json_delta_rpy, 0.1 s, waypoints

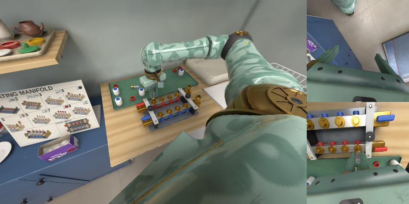R 387 -303 1022, -2 -2 -100, 17 99 -2, 15. L 204 463 1123, 1 1 -100, -50 87 0, 110. Base. Head -42 50. Camera 109 -51 1412, 48 -43 -77, -67 -74 0

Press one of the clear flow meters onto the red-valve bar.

{"right": {"position": {"x": 0.2, "y": 0.0, "z": -4.1}, "grip": 0.09}, "left": {"position": {"x": 0.3, "y": 0.1, "z": -0.1}, "rotation": {"roll": -0.2, "pitch": -0.2, "yaw": -0.7}}, "base": {"forward": -0.2, "left": 0.7, "turn_left": 0.0}, "head": {"pan": 0.7, "tilt": -0.3}}
